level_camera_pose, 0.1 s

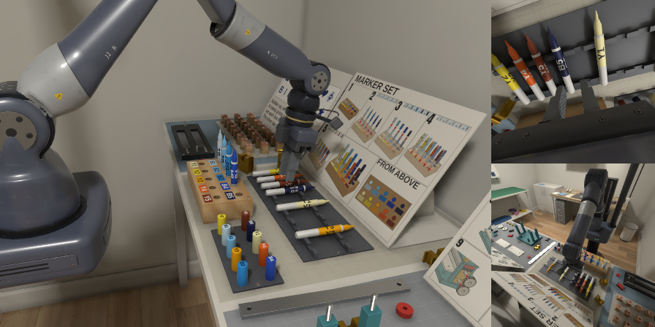R 103 368 780, -16 99 -6, 30 0 -95, 26. Base. Camera 441, 1 41 91, 100 -2 0
R526592445484599494530500405026 B500500500

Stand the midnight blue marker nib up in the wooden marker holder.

R530595449473596492530500405026
